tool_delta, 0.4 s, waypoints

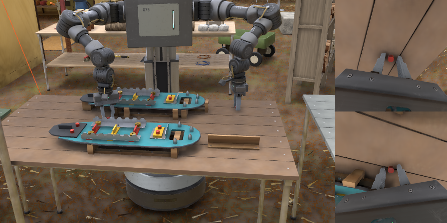R -299 719 1564, 0 100 0, -94 0 -34, 32. L 315 720 1651, 0 100 1, -7 -1 100, 32. Base. Camera 734, -1 41 91, 100 3 0

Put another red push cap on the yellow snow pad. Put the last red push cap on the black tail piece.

R500500500500500500470 L500500500501499500470 B500500500
